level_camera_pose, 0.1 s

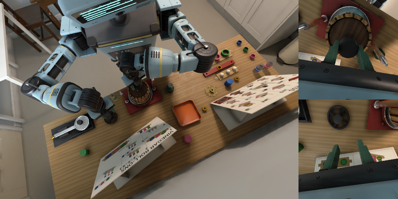R -272 677 181, 0 100 -1, 77 0 64, 42. L -129 681 342, 0 100 0, 80 0 60, 41. Base. Camera 851, -8 93 35, 100 9 0
R432669295500600499577500564042 L468670336500600500580500560041 B500500500

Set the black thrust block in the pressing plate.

L468671336500600500580500560031
